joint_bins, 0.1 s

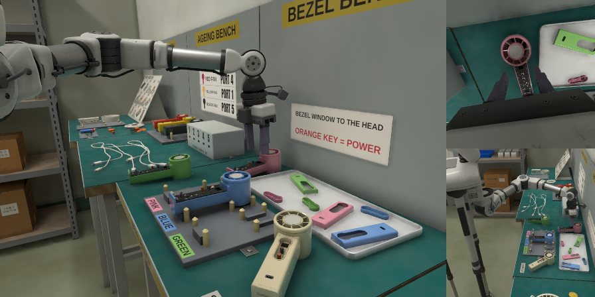R joints -39 99 98 86 82 79 -32, 828 -43 78, 7 -2 -100, -25 -97 1, 52. Torso joints 603. Base. Camera 182 -522 290, 70 66 -26, 68 -73 -4

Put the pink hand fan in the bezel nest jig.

128 125 131 128 131 125 127 121 128 128 128 128
